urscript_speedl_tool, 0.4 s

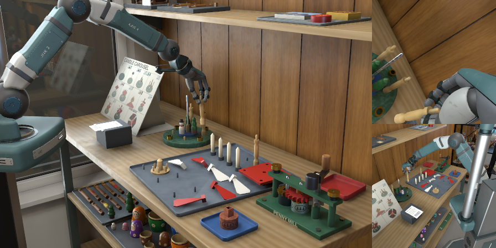R 42 444 1646, 22 97 -12, 67 -5 74, 10, tips 15 33 125, 24 59 125, 6 57 125. Base. Camera 637, -1 31 95, 100 3 0

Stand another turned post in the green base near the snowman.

speedl(in_tool([0.260, 0.017, -0.078, -0.11, 0.04, -0.36]), a=5)
rq_move(255)
set_thumb([0.000, 0.000, 0.000])
set_index([0.000, 0.000, 0.000])
set_middle([0.000, 0.000, 0.000])
set_base([0.000, 0.000, 0.000])
